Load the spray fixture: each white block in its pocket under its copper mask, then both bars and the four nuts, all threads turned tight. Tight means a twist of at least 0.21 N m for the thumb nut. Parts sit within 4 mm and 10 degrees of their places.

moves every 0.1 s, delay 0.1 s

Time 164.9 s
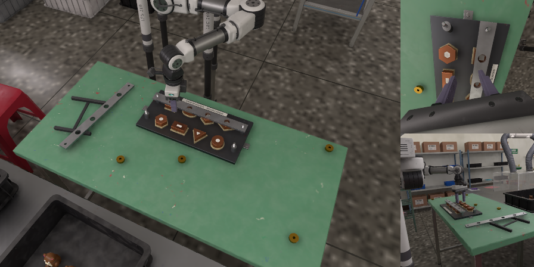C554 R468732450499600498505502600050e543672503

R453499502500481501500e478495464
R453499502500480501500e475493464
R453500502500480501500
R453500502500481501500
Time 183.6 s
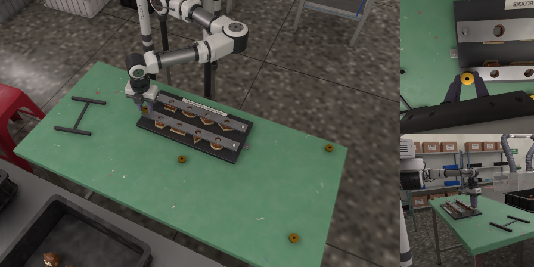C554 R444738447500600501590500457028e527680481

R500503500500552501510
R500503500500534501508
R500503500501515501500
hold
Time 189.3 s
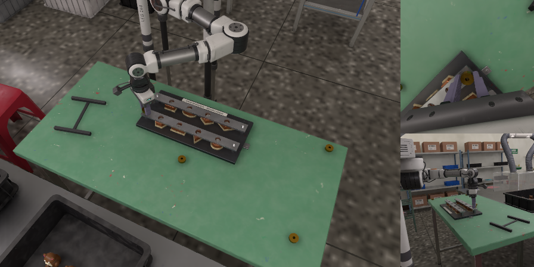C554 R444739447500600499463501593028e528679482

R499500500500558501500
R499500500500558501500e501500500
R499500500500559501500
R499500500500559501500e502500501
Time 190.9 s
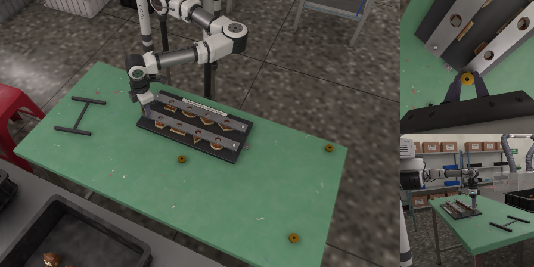C554 R444739447500600501551501414038e527680481

R500500500500496500500
R500500500500477500500
R499500500500456500500e502499501
R500500500501444500500
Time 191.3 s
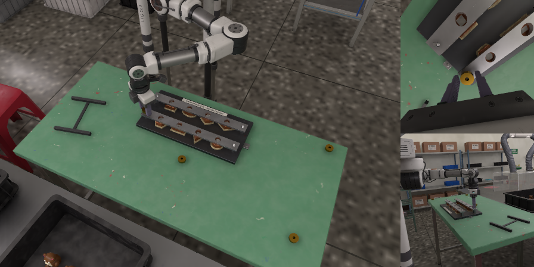C554 R443739447499600501574501433036e527680482

R500500501501441500500
R500500501500441500500e500499501
R500500500500441499500
R500500500500441499500
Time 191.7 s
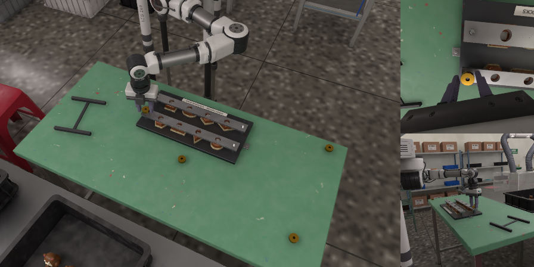C554 R443739447499600501600501498036e528680482

R500501500501441500500e501500501
R500500500500441500500
R500500499500441499500
R499500500500441499500e499498498
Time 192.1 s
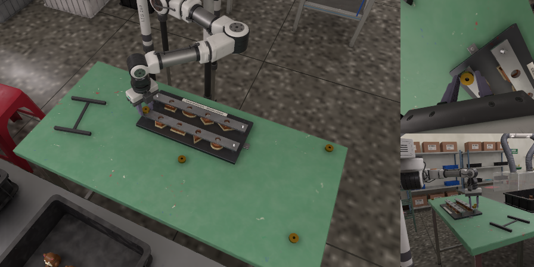C554 R444739447498600500569502572036e528680483

R500500499501441500500
R501500500501441500500
R500500500500441500500e501499500
R500500500500442499500
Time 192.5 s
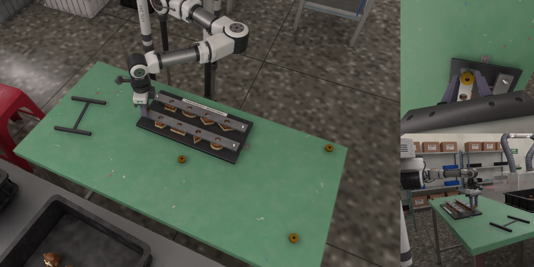C554 R444739447499600499484501599036e528680482

R500500500500442499500
R500500500501441500500e499500498
R500500500501441500500
R500500500501441500500
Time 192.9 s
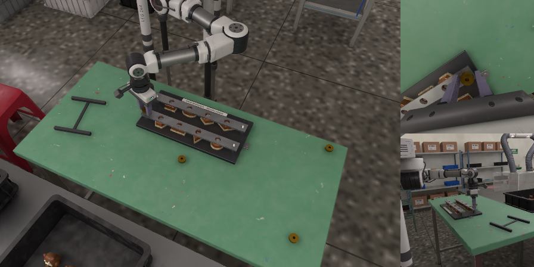C554 R444739447500600499417501556036e528680482

R500500500500441499500e499499498
R500500500500441499500
R500500500500441499500e500498499
R500500500500441500500
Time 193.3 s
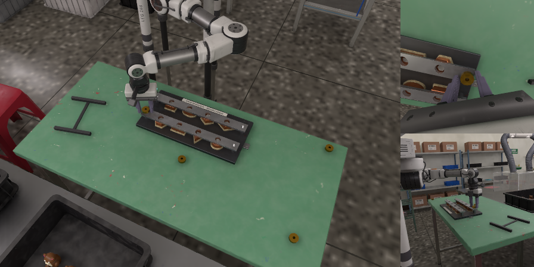C554 R444739447501600499403501477036e527680481

R500500500500441500500e501498500
R500500500501441500500
R500500500501441500500
R500500500500441500500e500500500
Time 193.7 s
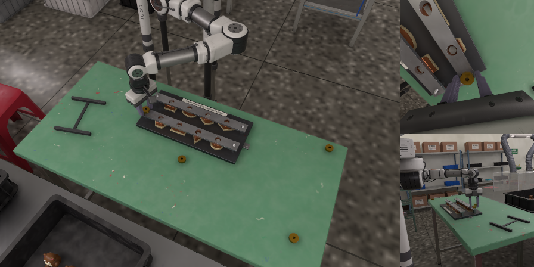C554 R444739447501600501451501413036e527680481

R500500500500445499500
R500500501500464499500
R500500500500485500500
R500500500
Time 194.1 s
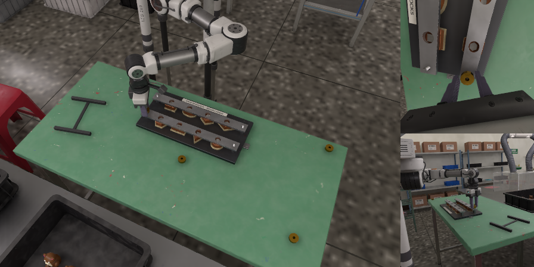C554 R444739447501600501502501400036e527680481

R500500500500500500464
R500500500500501500500
R500500500
hold
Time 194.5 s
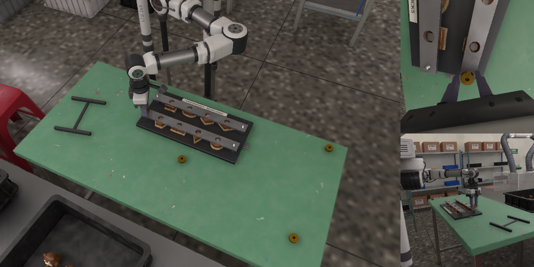C554 R444739447501600501501501400029e527680481

hold
hold
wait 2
R500500500500523500500
R500500500500546501500e500498500
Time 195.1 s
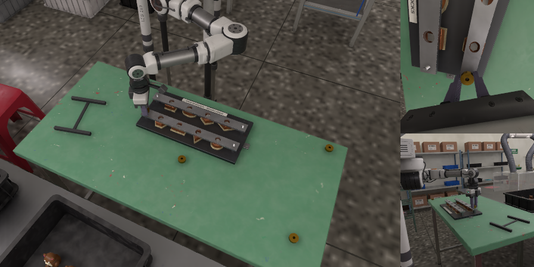C554 R444739447501600501499501400028e527680481

R500500500500558501500
R500500500500558501500
R500500500500559500500e501499500
R500500500500559501500
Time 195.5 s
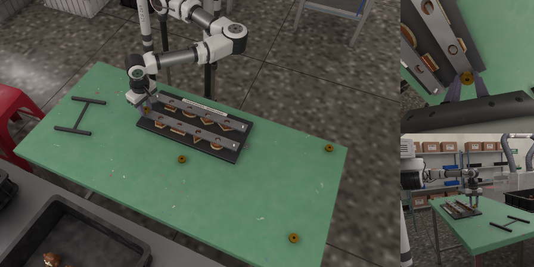C554 R444739447501600500422501438028e527680481

R500500500499559501500e501498501
R500500500499559501500
R500500500500559501500
R500500500500559501500e501499501
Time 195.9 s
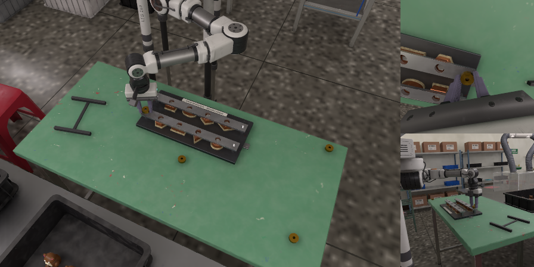C554 R444739447501600499401501515028e527680482

R500500500500559501500
R500500500500559501500
R500500500500558501500e501500501
R500500500500558501500
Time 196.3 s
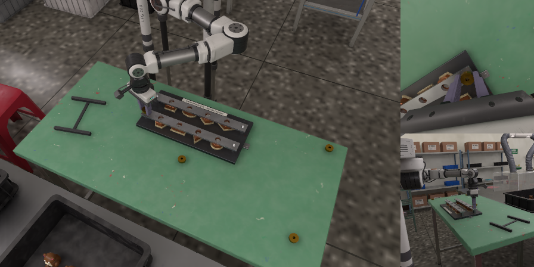C554 R444739447500600499436501577028e528680482

R500500500500559501500
R499500500500559501500e502500501
R499500500500559501500
R499500500500559501500
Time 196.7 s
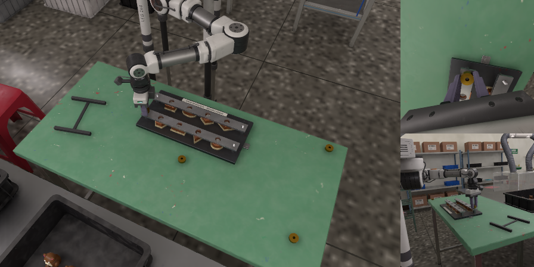C554 R444739447499600499522501598028e528679482

R500500500500559501500e500500500
R500500500500559501500
R500500500499559501500e500498500
R499500500499559501500
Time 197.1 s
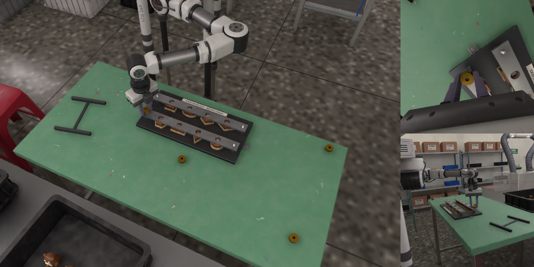C554 R444739447499600500581500559028e528680482

R499500500500559501500
R499500500500559502500e500501500
R500500500500559502500
R500500500500559502500
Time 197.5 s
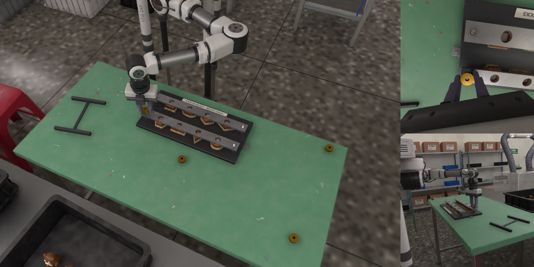C554 R444739447500600501596500471028e527679482

R500500500500559502500e500500500
R499500500500555501510
R499500500500536501508
R500500500501515501500
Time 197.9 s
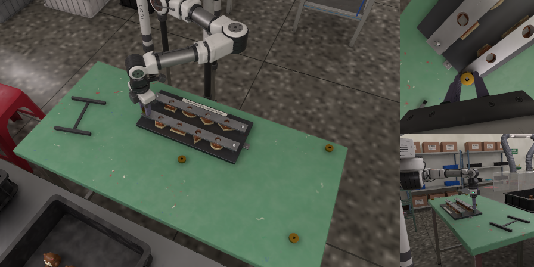C554 R444739447501600501554500416028e527679481

hold
hold
hold
R500500500500496500500
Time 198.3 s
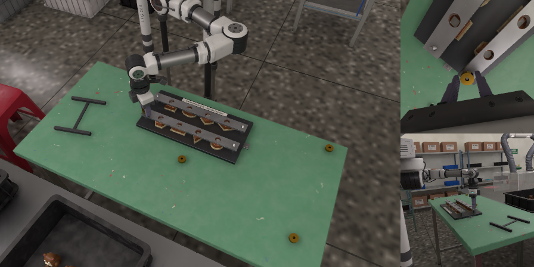C554 R444739447500600502551501414036e527680481

R500500500500477500500
R499500500500456500500e501499500
R500500500500444500500
R500500500500442499500
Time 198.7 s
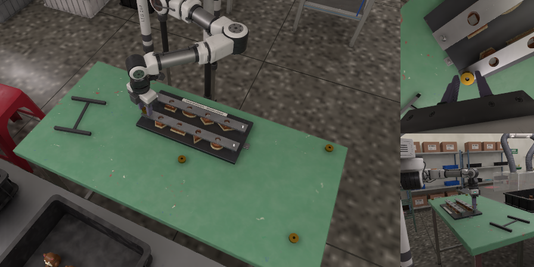C554 R443739447499600501586501449036e528680482

R500500500500441499500e502499501
R500500500500441500500
R500500500500441500500
R500500500501441500500e500499500
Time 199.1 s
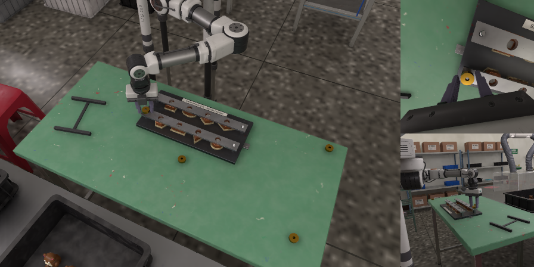C554 R443739447498600500596502529036e528680482

R500500500501441499500
R500500500500441499500
R499500500500442500500e500500500
R500500499500441500500
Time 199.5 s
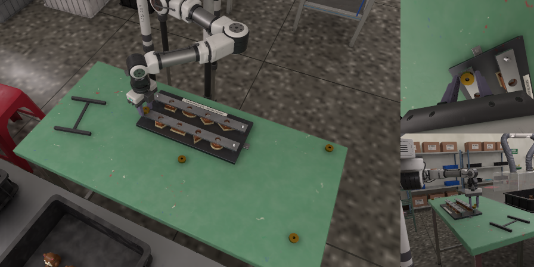C554 R443739447498600499544501590036e528680482

R501500499501441500500
R500500500501441499500e500499499
R500500500500441499500
R500500500500441499500e499496498
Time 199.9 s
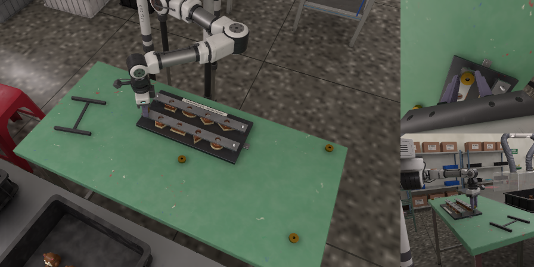C554 R443739447500600499464501593036e528680482

R500501500500441500500
R500500500501441500500
R500500500501441500500e499500498
R500500500500441499500
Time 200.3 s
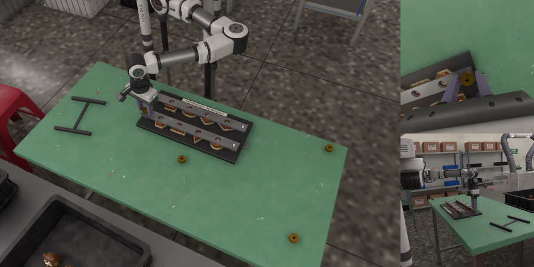C554 R443739447500600499411500546036e528680482

R501500501500442499500
R500500501500442500500e500502500
R500500500500441500500
R500500500501441500500e499498499
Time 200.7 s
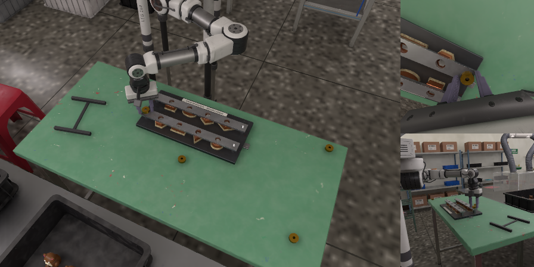C554 R444739447501600499410501457036e527680481

R500500500501441500500
R500500500500441499500
R500500500500441499500e501500500
R500500500500445500500
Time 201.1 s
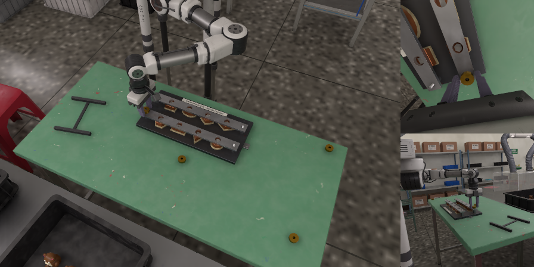C554 R444739447501600501470501405036e527680481

R500500500500464500500
R499500500500485500500
hold
R500500500500500500464
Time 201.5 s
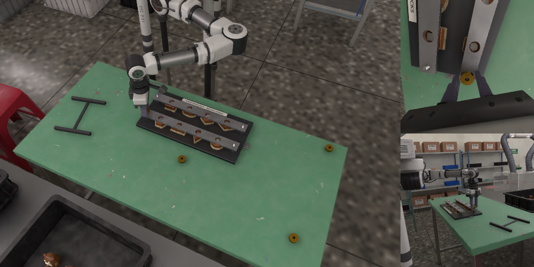C554 R443739447501600501502501400036e527681481

hold
hold
hold
hold
hold
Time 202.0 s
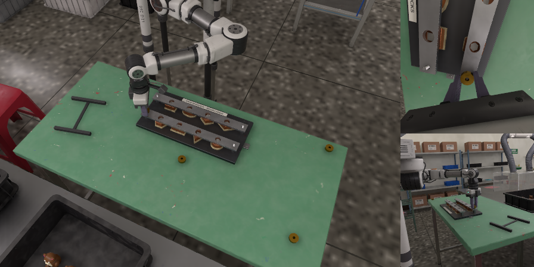C554 R444739447501600501502501400028e527681481

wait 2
R500500500500523500500
R500500500500546500500e499498499
R500500500500558501500
R500500500500559501500e502497501
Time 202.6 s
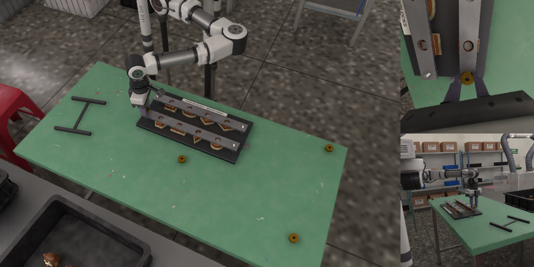C554 R444739447501600501472501404028e527681481

R500500500500559501500
R500500500499559501500
R500500500499559501500e502499502
R500500500500559501500
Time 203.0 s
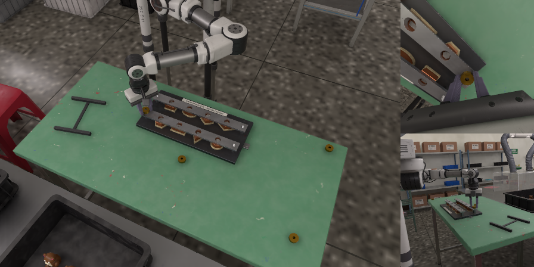C554 R444739447501600500407501464028e527680481

R500500500500559501500
R500500499500559501500e501499501
R500500500500559501500
R499500500500559501500
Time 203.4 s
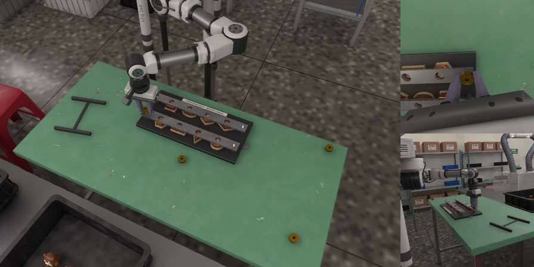C554 R444739447501600499410501544028e527679482

R499500500500559501500e503500502
R499500500500559501500
R499500500500559501500
R499500500500559501500e503500502
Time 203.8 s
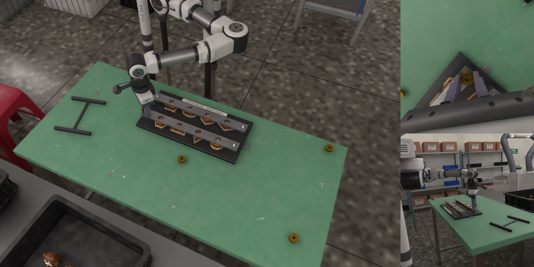C554 R444739447500600499472501596028e528680482

R499500500500559501500
R499500500500559501500
R499500500500559501500e502500501
R499500500500559501500
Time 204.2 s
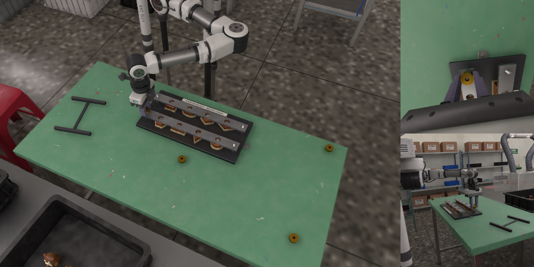C554 R444739447499600499551501586028e528680482

R499500500500559501500
R499500500500559501500e500500499
R499500500500559502500
R499500501500559502500
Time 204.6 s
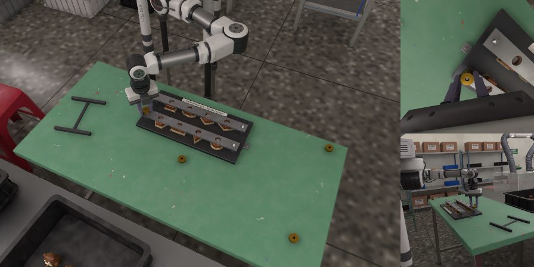C554 R444739447500600500598500521028e528679482

R500500500500559501500e500501500
R500500500500559501500
R500500500501559501500e501499500
R500500500501555501510
